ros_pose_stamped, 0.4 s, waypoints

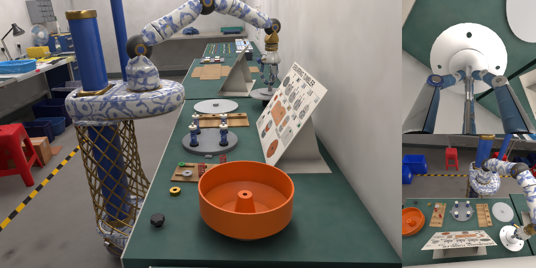R 634 177 133, -1 0 -100, -26 97 0, 15, tips 0 -16 147, 12 7 147, -14 9 146. Base. Camera 427 -1273 506, -9 91 -40, 100 7 -6
pose: {position: {x: 0.6338, y: 0.1769, z: 0.1327}, orientation: {x: 0.131, y: -0.991, z: 0.002, w: 0.003}}
gripper: {position: 0.0150}
thumb: {thumb_x: 0.0000, thumb_y: -0.0159, thumb_z: 0.1466}
index: {index_x: 0.0123, index_y: 0.0075, index_z: 0.1469}
middle: {middle_x: -0.0137, middle_y: 0.0085, middle_z: 0.1465}
base: {forward: 0.0000, left: 0.0000, turn_left: 0.000}

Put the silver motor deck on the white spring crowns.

pose: {position: {x: 0.6339, y: 0.1766, z: 0.1444}, orientation: {x: 0.132, y: -0.991, z: 0.002, w: 0.002}}
gripper: {position: 0.0186}
thumb: {thumb_x: 0.0000, thumb_y: 0.0103, thumb_z: 0.1311}
index: {index_x: -0.0192, index_y: -0.0115, index_z: 0.1216}
middle: {middle_x: 0.0159, middle_y: -0.0094, middle_z: 0.1230}
base: {forward: 0.0000, left: 0.0001, turn_left: 0.000}
